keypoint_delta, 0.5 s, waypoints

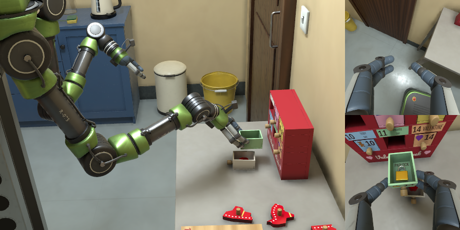R 190 821 1257, 69 72 -1, -2 0 -100, 50, tips 0 -33 144, 12 34 147, -12 34 146. L -175 721 1617, 60 76 23, 36 0 -93, 36, tips 0 27 146, 12 -26 147, -12 -26 147. Base. Camera 920, -3 50 87, 100 6 0

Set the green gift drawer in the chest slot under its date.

R536498513500499485501499515t500524493i500479495m500480495 L500500500501500496498500504t500500500i500500500m500500500 B500500500
